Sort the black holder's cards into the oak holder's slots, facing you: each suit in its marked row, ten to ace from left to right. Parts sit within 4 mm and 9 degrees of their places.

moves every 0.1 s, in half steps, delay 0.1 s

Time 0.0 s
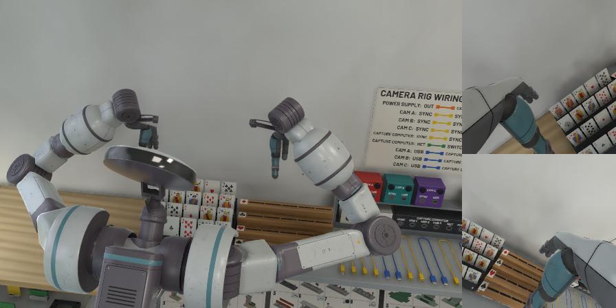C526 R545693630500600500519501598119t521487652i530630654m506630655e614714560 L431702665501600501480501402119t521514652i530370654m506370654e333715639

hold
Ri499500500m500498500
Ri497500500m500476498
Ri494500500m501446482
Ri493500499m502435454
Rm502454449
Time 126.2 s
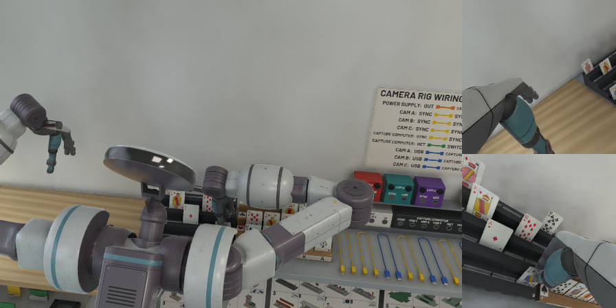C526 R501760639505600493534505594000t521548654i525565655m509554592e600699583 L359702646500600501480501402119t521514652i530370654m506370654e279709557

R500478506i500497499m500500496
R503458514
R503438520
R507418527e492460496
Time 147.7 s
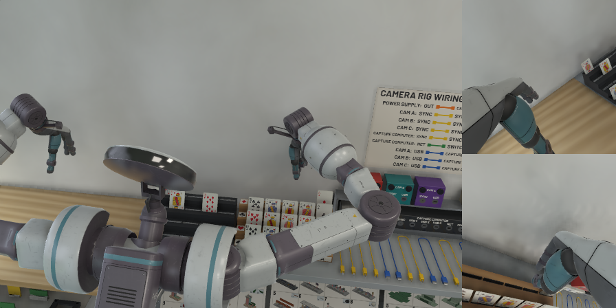C526 R566724674503598482534516593003t521541653i524575655m509554592e612696560 L359702646500600501480501402119t521514652i530370654m506370654e279709557

R386500505504498499500e474480549
R385500503504500501500e472480549
R387504502504500501500e469482553
R387506502504500499500e463482559
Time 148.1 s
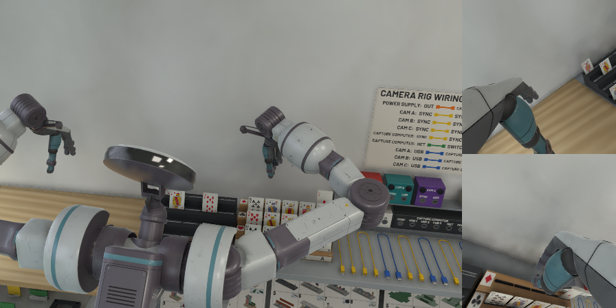C526 R542724674503599485534513593003t521541653i524575655m509554592e607692570 L359702646500600501480501402119t521514652i530370654m506370654e279709557

R385510503504500499500e463486559
R385510503504500501500e457484561
R386510500504500501500
R387514498504500499500
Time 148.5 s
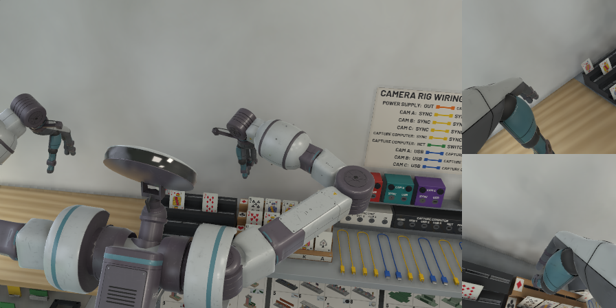C526 R519726675504599488534510593003t521541653i524575655m509554592e598688583 L359702646500600501480501402119t521514652i530370654m506370654e279709557

R387516498504500499500
R386518500504498499500
R386520500504498501500e435488564
R387522498504500501500e430484562
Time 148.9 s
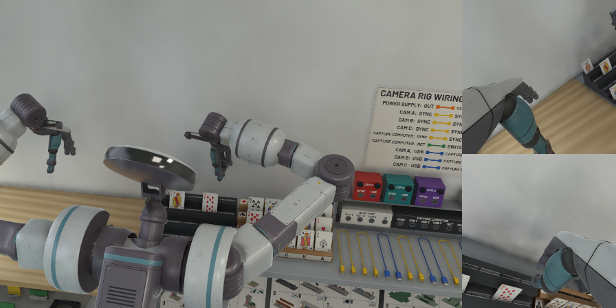C526 R495729675505599491534507594003t521541653i524575655m509554592e586686597 L359702646500600501480501402119t521514652i530370654m506370654e279709557

R391522495
R392526494502500499500
R397532495
R410534495502500499500
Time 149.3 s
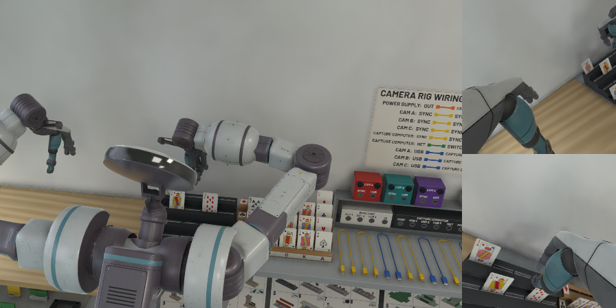C526 R472734674505600493534505594003t521541653i524575655m509554592e571684610 L359702646500600501480501402119t521514652i530370654m506370654e279709558

R426534493
R448534490
R469534489
R487526492
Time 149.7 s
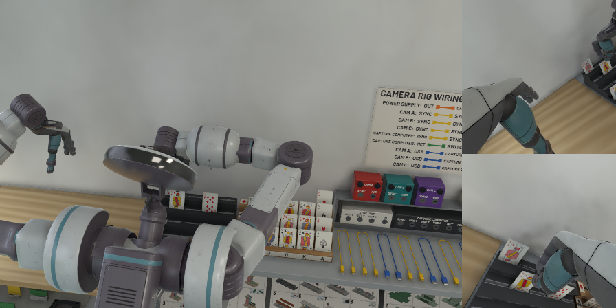C526 R458742672506600493535505594003t521541653i524575655m509554592e558685619 L359702646500600501480501402119t521514652i530370654m506370654e279709558

R496518495
R499510498
hold
hold
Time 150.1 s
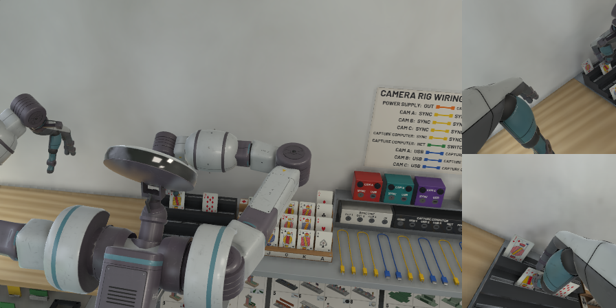C526 R457745671505600493534504594003t521541653i524575655m509554592e557687620 L359702646500600501480501402119t521514652i530370654m506370654e279709557

hold
R501504496t500503500i500497500
R500508494t500505500i500496500
R500508494t500505500i501495500
R499506496t500505500i501495500
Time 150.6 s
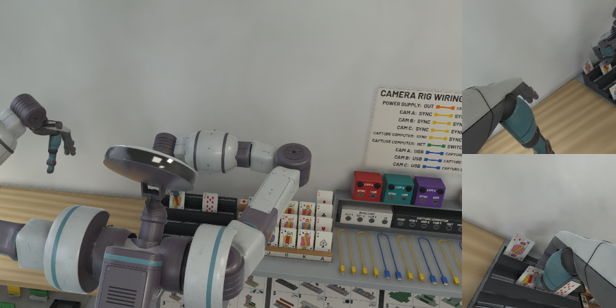C526 R457746670505600493534504594000t521544653i524572655m509554592e557688620 L359702646500600501480501402119t521514652i530370654m506370654e279709557

Rt500504500i501495500
Rt500504500i500495500
Rt500501500i500498500
R501498502t500503499i500497499m500500498
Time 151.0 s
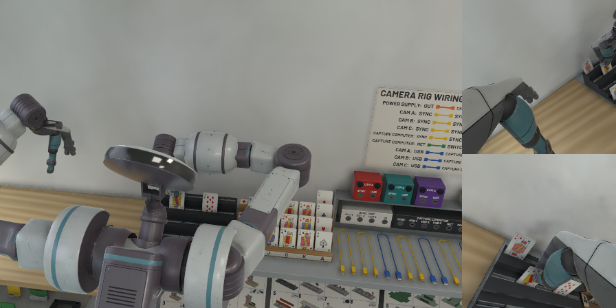C526 R456746670505600493534504594000t521549654i525567656m509554592e557688620 L359702646500600501480501402119t521514652i530370654m506370654e279709557

R501490504m500500497
R500478506t501504499i501496499m500500496
R502456512m500500497
R502438518m500500497
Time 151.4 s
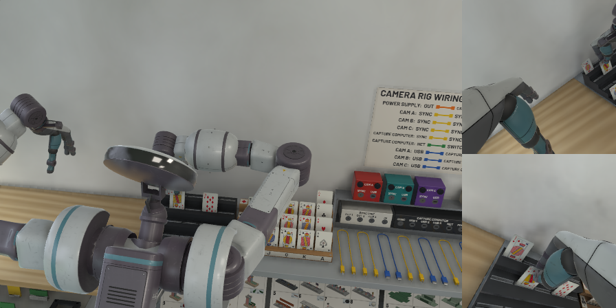C526 R457743671505600493534505594000t521549653i525567655m509554589e557687620 L359702646500600501480501402119t521514652i530370654m506370654e279709557

R503432522t500504499e497462491
R506438519
R526450514
R548460511
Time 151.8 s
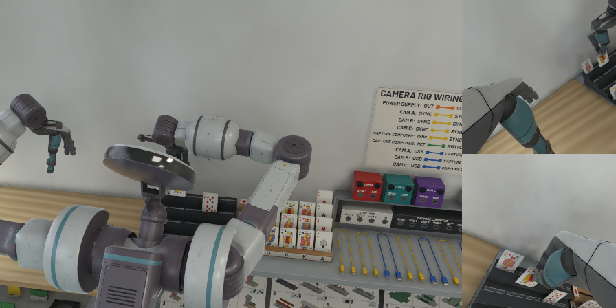C526 R458730675505600493534505594000t521550653i525566655m509554586e556680618 L359702646500600501480501402119t521514652i530370654m506370654e279709557

R577468510498500501500
R597474507496500501500
R611480503496500501500
R613484502496500501500
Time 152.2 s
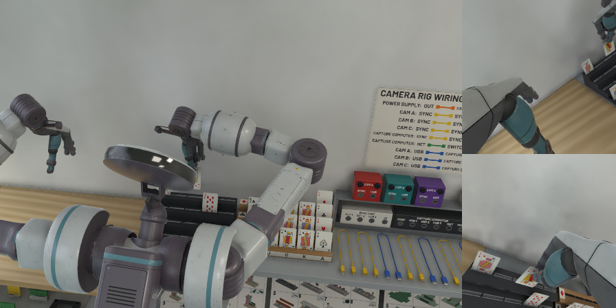C526 R475724677505600492534506594000t521550653i525566655m509554586e567680612 L359702646501600501480501402119t521514652i530370654m506370654e279709557

R614490502496500501500
R614492500496502499500e572512438
R614496500494502500500e568514437
R614496500494500500500e563514437
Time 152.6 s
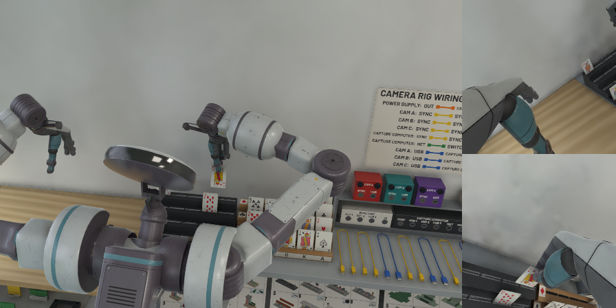C526 R499722677504599489535509593000t521550653i525566655m509554586e583683599 L359702646501600501480501402119t521514652i530370654m506370654e279709557

R614498500494500500500
R615498497
R615502497496502501500
R615504497494502502500
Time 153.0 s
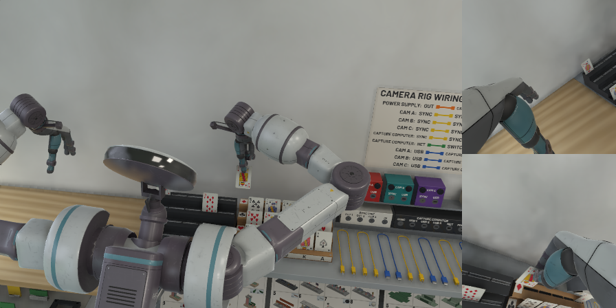C526 R523721677504599485535512593000t521550653i525566655m509554586e596687586 L359702646501600501480501402119t521514652i530370654m506370654e279709557

R614506495494500500500e542520442
R614508495496500499500e537514441
R613510496e537516439
R612512494497500499500
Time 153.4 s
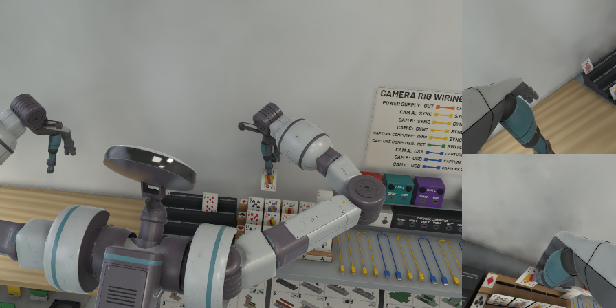C526 R547723676503598481535516592000t521550653i525566655m509554586e605691574 L359702646501600501480501402119t521514652i530370654m506370654e279709557

R611516492497500499500
R607520492498502501500
R594522492498500501500
R577524491
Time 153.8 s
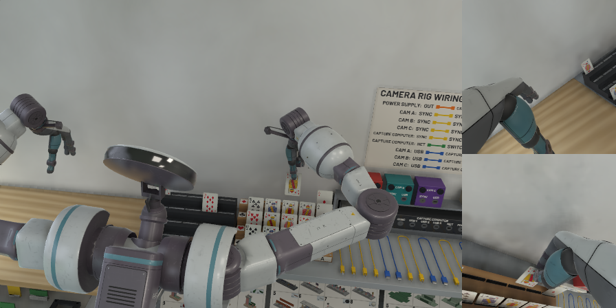C526 R570726674502598480536518592000t521550653i525566655m509554586e611696563 L359702646501600501480501402119t521514652i530370654m506370654e279709557

R558524491
R541524490e510506473
R525522492
R511516494
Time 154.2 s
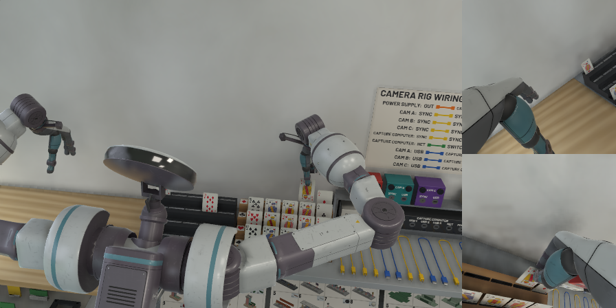C526 R581731672503598479535518592000t521550653i525566655m509554586e614699556 L359702646501600501480501402119t521514652i530370654m506370654e279709557

R501508497
R500504500
hold
hold
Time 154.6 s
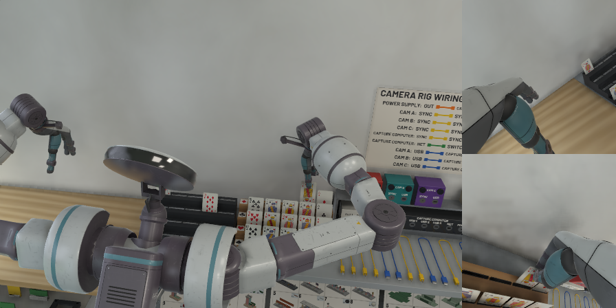C526 R582733672503598480535518592000t521550653i525566655m509554586e615700554 L359702646501600501480501402119t521514652i530370654m506370654e279709557

R499504496504498501500
R498510494506496500500
R499514492
R498514494
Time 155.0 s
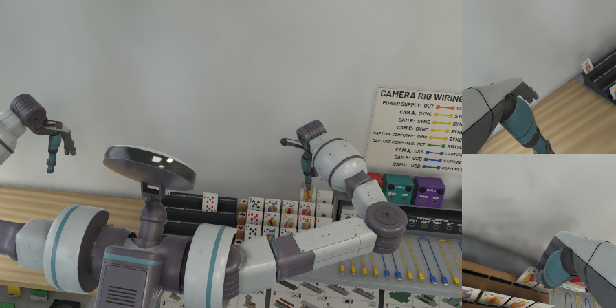C526 R582734671503598482533516593000t521550653i525566655m509554586e615701552 L359702646501600501480501402119t521514652i530370654m506370654e279709557

R500518494
R500520494
R500520494
R498518494
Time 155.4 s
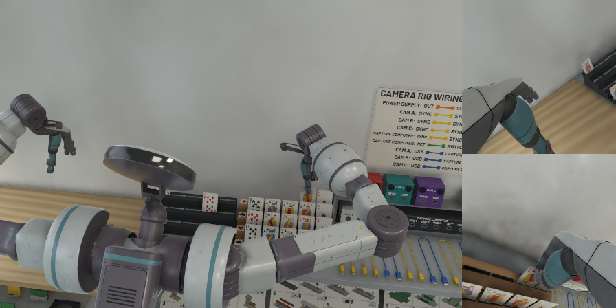C526 R581738670503598482533516593000t521550653i525566655m509554586e616702550 L359702646501600501480501402119t521514652i530370654m506370654e279709557

R499512496
Rt501503499
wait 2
R500502500t501502500i500498500
Rt500501500i500501500
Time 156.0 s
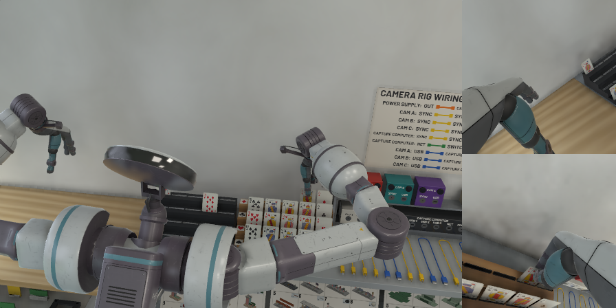C526 R581740669503598482533516593000t521550653i525566655m509554586e616703550 L359702646500600501480501402119t521514652i530370654m506370654e279709557

R500502500t500499500
hold
Rt500499500i500501500
Rt500498500
R500498500t500495500i499505500
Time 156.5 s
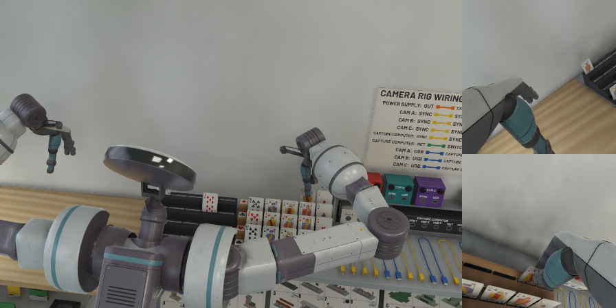C526 R581740669503598482533516593000t521548653i525568656m509554586e616703549 L359702646500600501480501402119t521514652i530370654m506370654e279709557

R501496502t500493500i499507500m500500503
R501486504t500495500m500500505
R498476507m500500505
R491462511
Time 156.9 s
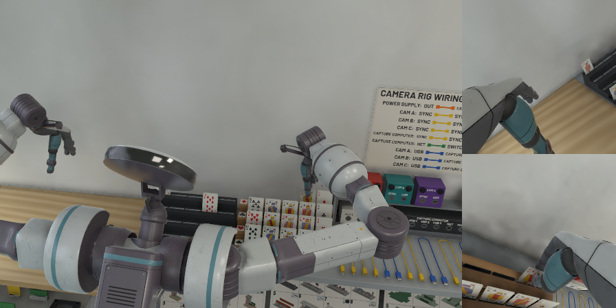C526 R581738670503598482533516593002t521542653i524575655m509554590e616703550 L359702646500600501480501402119t521514652i530370654m506370654e279709557

R477456512
R450458508m500501501
R423466503e486474532
R404476496502500499500
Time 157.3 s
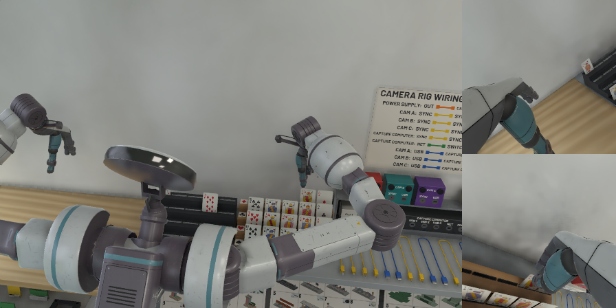C526 R574730672503598482533516593003t521542653i524575656m509554592e614700555 L359702646500600501480501402119t521514652i530370654m506370654e279709557

R394484493
R391494490i500500499
R389502489502500499500e479480543
R391506488
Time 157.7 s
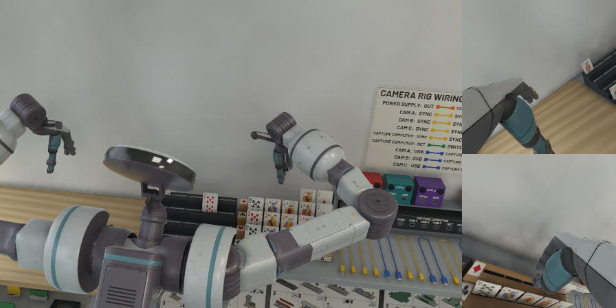C526 R552727670504599484534514593003t521542653i524575655m509555593e611696563 L359702646500600501480501402119t521514652i530370654m506370654e279709557

R390506486503500501500
R389510484503500501500
R389514484
R391516484502500499500e464482556
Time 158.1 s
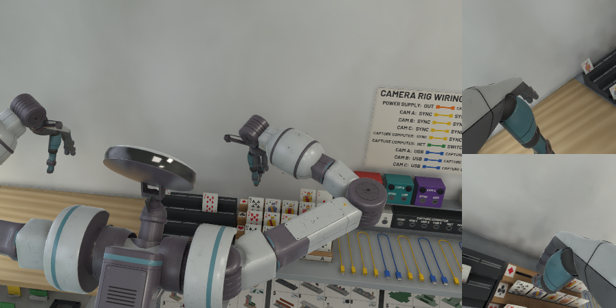C526 R529729667504599486534512593003t521542653i524575655m509555593e605693573 L359702646500600501480501402119t521514652i530370654m506370654e279709557

R391516484504500499500e458478558
R391516482
R391520482503500501500
R393522483503500501500
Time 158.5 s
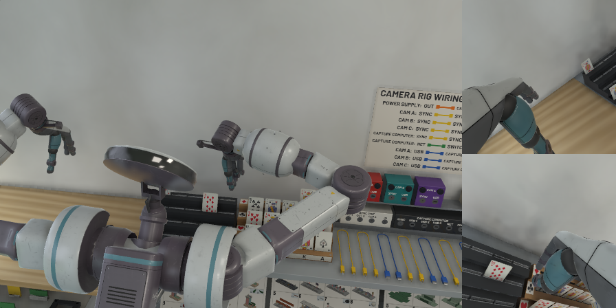C526 R506733663505599489534509594003t521542653i524575655m509555593e597689586 L359702646500600501480501402119t521514652i530370654m506370654e279709557

R393524483504500499500
R392524481e433486569
R392526481502500499500e429484566
R394526481503500501500
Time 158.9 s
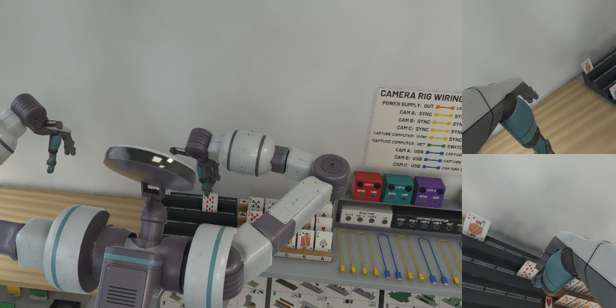C526 R484737659505599491534507594003t521542653i524575655m509555593e584687600 L359702646500600501480501402119t521514652i530370654m506370654e279709557

R394530479503500501500e415478560
R396532478502500499500e410462553
R396532480502500499500e408470552
R400534479e412490551
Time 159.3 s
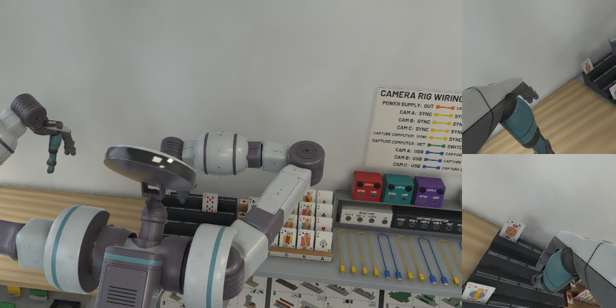C526 R462744655505600492535505594003t521542653i524575655m509555593e566682613 L359702646500600501480501402119t521514652i530370654m506370654e279709558

R406538479
R422540480
R435536484503500501500e433492527
R455534486e447472512
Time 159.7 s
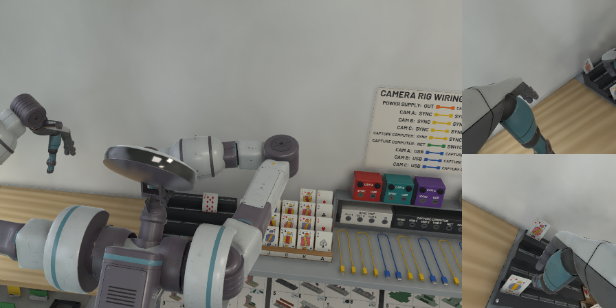C526 R443752651505600493534505594003t521542653i524575655m509555593e548682623 L359702646500600501480501402119t521514652i530370654m506370654e279709557

R471532484e466482507
R488526489e485498505
R496518495e495506504
hold
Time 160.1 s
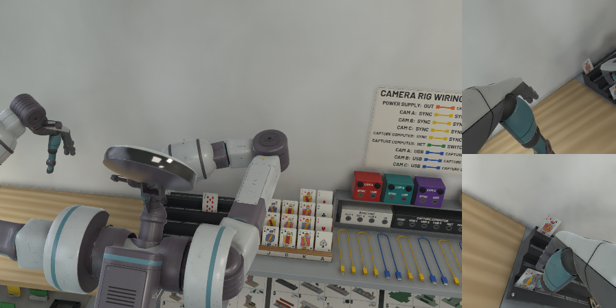C526 R438758648505600494534504594003t521542653i524575655m509555593e539679625 L359702646500600501480501402119t521514652i530370654m506370654e279709557

hold
hold
hold
R501506496t500502500
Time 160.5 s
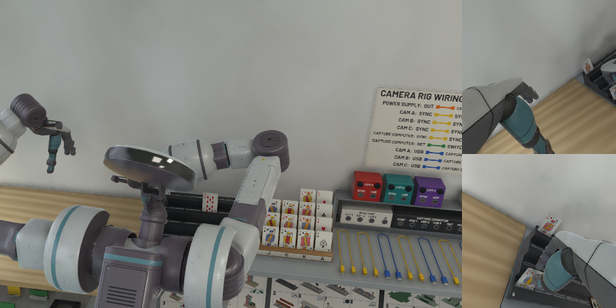C526 R438758648505600494534504594003t521542653i524575655m509555593e539679626 L359702646500600501480501402119t521514652i530370654m506370654e279709557

R500510494t500505500i500497501
R501510496t500505500
R499506496t500505500i500495500
Rt500505500i501493500
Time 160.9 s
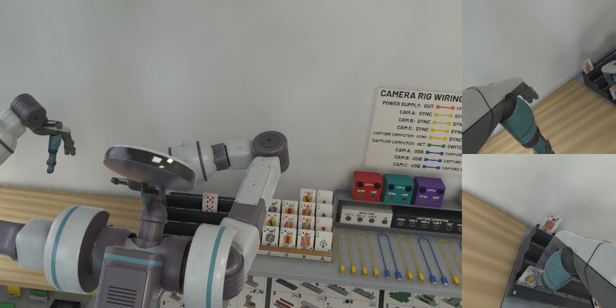C526 R438760647505600494534504594000t521546653i524573656m509555593e539680626 L359702646500600501480501402119t521514652i530370654m506370654e279709557

Rt500505500i501493500
Rt500502499i500497499
R500498500t501504499i501495498m500500498
R501490504m500499496
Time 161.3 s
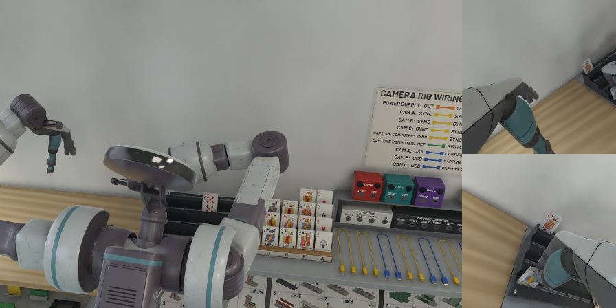C526 R438760647505600494534504594000t521549654i525566655m509555593e539680626 L359702646500600501480501402119t521514652i530370654m506370654e279709557

R503478508i500499499
R503456514m500500496
R503434520i500501500
R511416528
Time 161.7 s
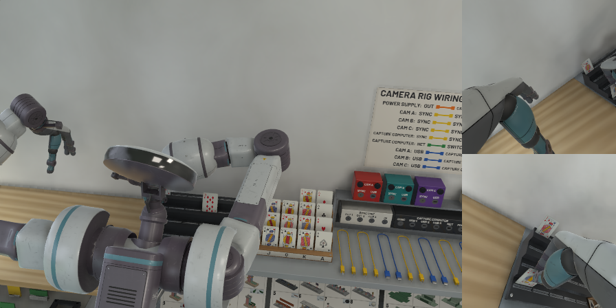C526 R438754649505600494534504594000t521547654i525563655m509554588e540678625 L359702646500600501480501402119t521514652i530370654m506370654e279709557

R523410530497500499500
R547412533
R568422534498500501500
R589436533498500501500e581482452
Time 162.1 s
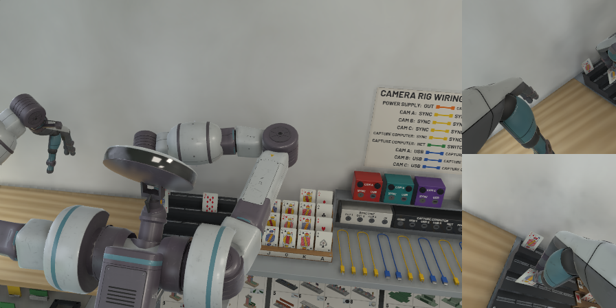C526 R445736655505600492534505594000t521548654i525564655m509555587e546671620 L359702646501600501480501402119t521514652i530370654m506370654e279709557

R599446530496500501500e584490449
R604458526e586500448
R606466526496500501500e581506447
R609476524496500499500
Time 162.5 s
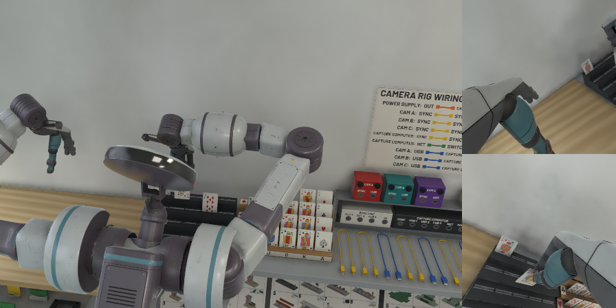C526 R465725662504599490534507594000t521548654i525564655m509555587e563669609 L359702646501600501480501402119t521514652i530370654m506370654e279709557

R611480524496500499500
R613486521496502499500
R615490521496502499500
R614494519496500499500e565522442
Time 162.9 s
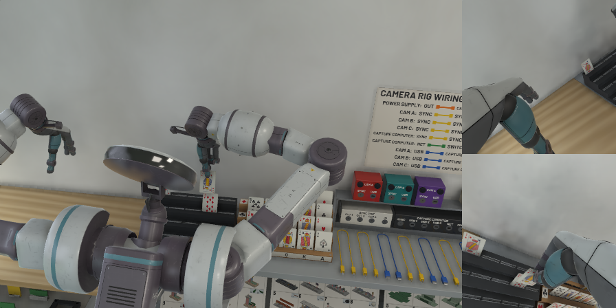C526 R489721666504599487535511593000t521548654i525564655m509555587e579673598 L359702646501600501480501402119t521514652i530370654m506370654e279709557

R613494517496500501500e562520439
R613498517496500501500e557526443
R613500517496500499500e553526444
R615506516496502499500e547526446
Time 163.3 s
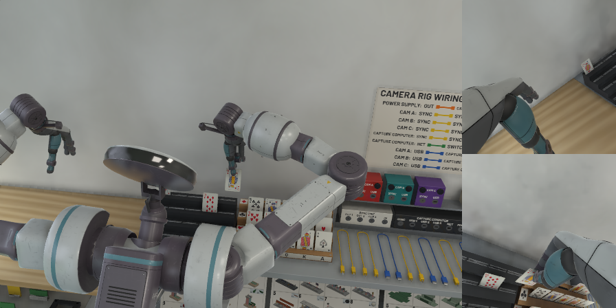C526 R513720670503599484534514593000t521548654i525564655m509555587e593678586 L359702646501600501480501402119t521514652i530370654m506370654e279709557

R615508514e542524448
R614512512498500501500
R611514511498500501500
R611520509497500499500
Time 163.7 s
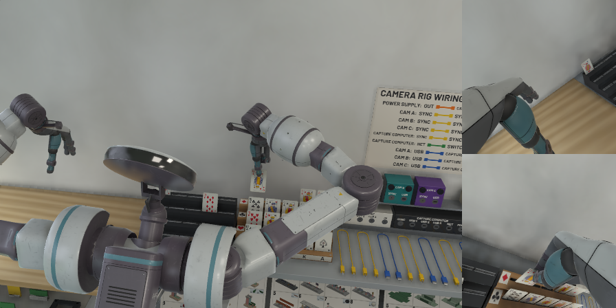C526 R537722673503598481535516592000t521548654i525564655m509555587e602683575 L359702646501600501480501402119t521514652i530370654m506370654e279709557

R606522509497500499500e529522454
R593524507
R579526503
R559530499
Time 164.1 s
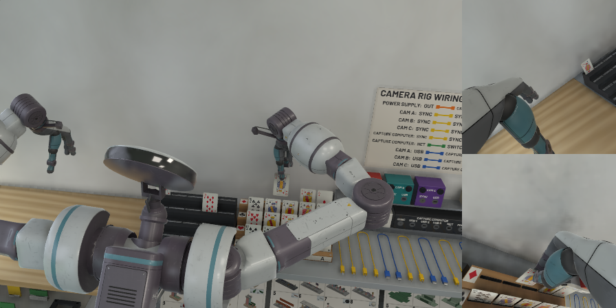C526 R558727675503598480535518592000t521548654i525564655m509555587e608689566 L359702646501600501480501402119t521514652i530370654m506370654e279709557

R543528496
R524522496
R509516497
R501510497
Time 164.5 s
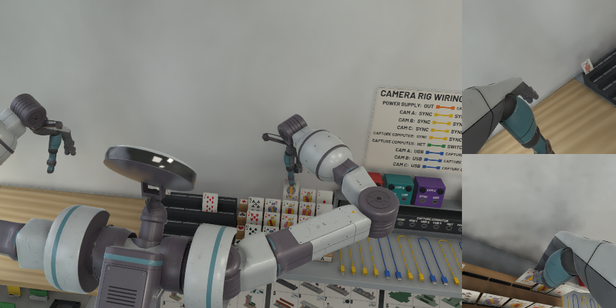C526 R566732674503598480535518592000t521548654i525564655m509555587e611693561 L359702646500600501480501402119t521514652i530370654m506370654e279709557

hold
hold
hold
R498504501494502500500
R499506503489504499500
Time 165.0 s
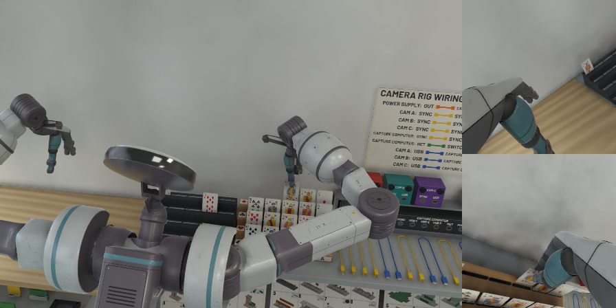C526 R566733674503598480535518592000t521548654i525564655m509555587e611694560 L359702646500600501480501402119t521514652i530370654m506370654e279709557

R499512503491504499500
R497514499
R500518494
R501520491
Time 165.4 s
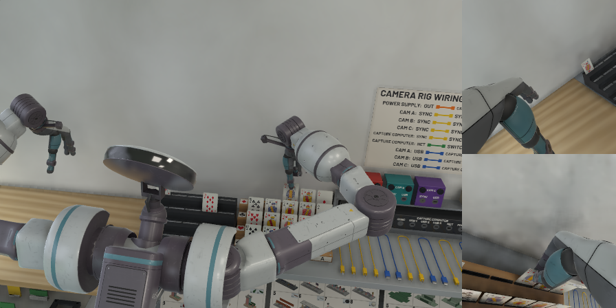C526 R565736674503597475537522590000t521548654i525564655m509555587e610694563 L359702646500600501480501402119t521514652i530370654m506370654e279709557

R499520492
R498518494
R499512498
hold
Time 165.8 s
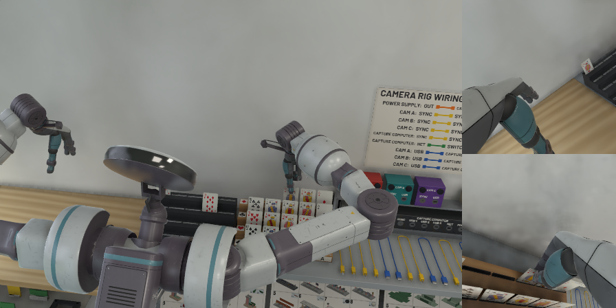C526 R565740672503597475537522590000t521548654i525564655m509555587e611695562 L359702646500600501480501402119t521514652i530370654m506370654e279709557

hold
Rt501505499
R500502500t501502499
Rt500499500
hold
Ri499503501
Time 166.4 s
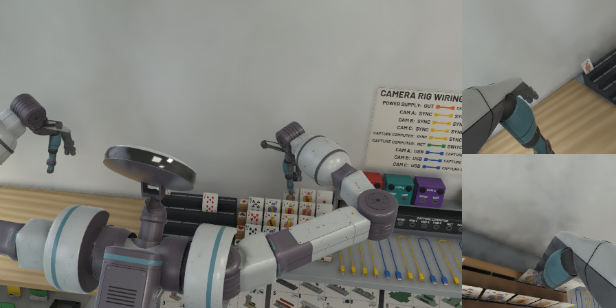C526 R565740672503597475537522590000t520545654i526562654m509555587e611696562 L359702646500600501480501402119t521514652i530370654m506370654e279709557

Rt500500499
Rt500498500i499506502
R501496502t501494499i499511501m500500502
R499486504t501493499i499511500m500500504e498490501
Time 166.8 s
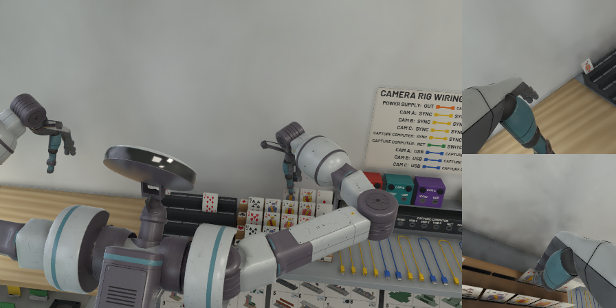C526 R565740672503597475537522590000t520544654i525566655m509555587e611696562 L359702646500600501480501402119t521514652i530370654m506370654e279709557

R498474507t501496499i499511500m500500504e494480506
R487466511t500499500i499507500m500500503
R472462516t500502500i500501499m500500502
R443462519i500498499
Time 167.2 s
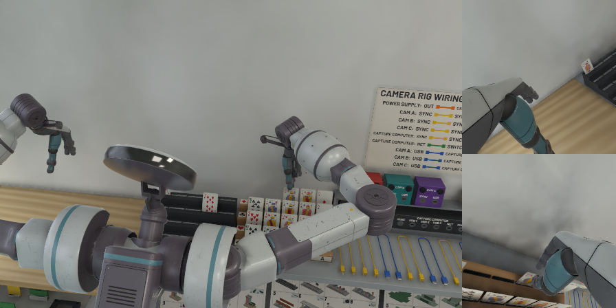C526 R564734674503597475537522590007t521539653i524578656m509554592e610693563 L359702646500600501480501402119t521514652i530370654m506370654e279709557

R420462520502500499500
R402466522
R395472520504498499500e458466558
R392476517504498501500
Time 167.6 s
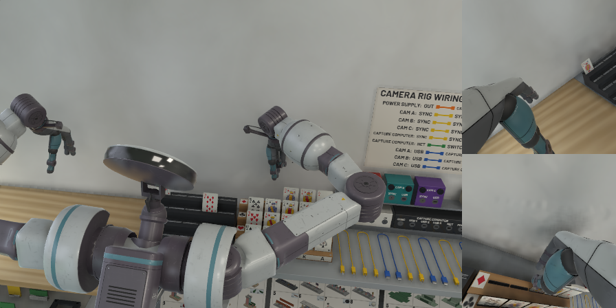C526 R547727678503597476537521590004t521541653i524575655m509554592e604688573 L359702646500600501480501402119t521514652i530370654m506370654e279709557

R391480515504500501500
R391484515506500500500
R389486516506498500500e450476557
R389488514506498500500e448474553
